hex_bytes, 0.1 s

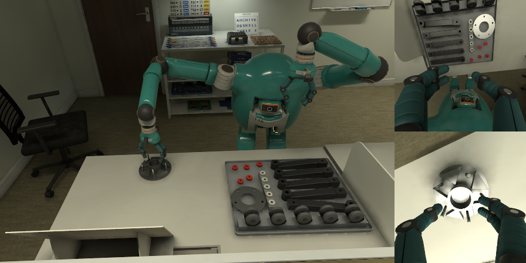R -231 793 960, 0 100 -1, 96 0 -29, 67, tips 0 -43 146, 12 41 147, -12 41 147. L 349 470 875, 0 100 0, -99 0 15, 42, tips 0 30 146, 12 -29 147, -12 -29 147. Base. Camera 872, -2 56 83, 100 3 0

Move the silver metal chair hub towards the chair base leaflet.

80380585B80080080078F800800800800800800800800800800800800800800800AA1800800800800800800800800800800800800
